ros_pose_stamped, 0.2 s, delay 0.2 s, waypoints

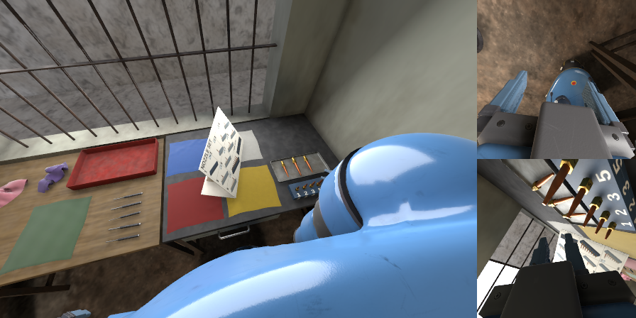R 273 -579 989, 84 10 -53, -46 64 -61, 28. L 179 550 883, 0 0 -100, 71 -71 0, 94. Base. Head -25 54. Camera 96 -30 1661, 53 -24 -81, -41 -91 0
right_pose: {position: {x: 0.2730, y: -0.5793, z: 0.9889}, orientation: {x: -0.391, y: 0.782, z: -0.161, w: 0.457}}
right_gripper: {position: 0.0279}
left_pose: {position: {x: 0.1795, y: 0.5500, z: 0.8827}, orientation: {x: 0.924, y: 0.382, z: -0.002, w: 0.000}}
left_gripper: {position: 0.0940}
base: {forward: 0.0000, left: 0.0000, turn_left: 0.000}
head: {pan: -0.428, tilt: 0.947}

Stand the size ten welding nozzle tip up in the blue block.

right_pose: {position: {x: 0.2972, y: -0.5633, z: 0.9846}, orientation: {x: -0.521, y: 0.735, z: -0.173, w: 0.398}}
left_pose: {position: {x: 0.1793, y: 0.5496, z: 0.8830}, orientation: {x: 0.924, y: 0.382, z: -0.002, w: 0.000}}
base: {forward: -0.0001, left: 0.0005, turn_left: 0.000}
